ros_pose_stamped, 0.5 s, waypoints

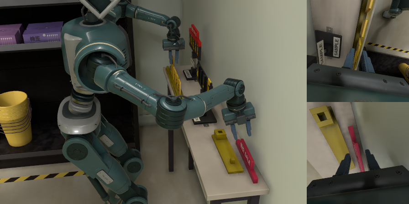R 554 -287 878, 24 -1 -97, 97 -5 24, 41. L 407 395 899, 1 0 -100, -100 1 -1, 21. Base. Camera 112 -1372 1674, 9 86 -50, 99 -12 -3
right_pose: {position: {x: 0.5538, y: -0.2872, z: 0.8782}, orientation: {x: 0.719, y: 0.685, z: 0.085, w: 0.085}}
right_gripper: {position: 0.0413}
left_pose: {position: {x: 0.4070, y: 0.3948, z: 0.8987}, orientation: {x: -0.705, y: 0.709, z: -0.002, w: 0.003}}
left_gripper: {position: 0.0205}
base: {forward: 0.0000, left: 0.0000, turn_left: 0.000}

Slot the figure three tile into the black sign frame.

right_pose: {position: {x: 0.5537, y: -0.2870, z: 0.8779}, orientation: {x: 0.719, y: 0.685, z: 0.085, w: 0.084}}
left_pose: {position: {x: 0.4045, y: 0.3948, z: 0.8753}, orientation: {x: -0.705, y: 0.709, z: -0.002, w: 0.003}}
base: {forward: 0.0000, left: 0.0001, turn_left: 0.000}
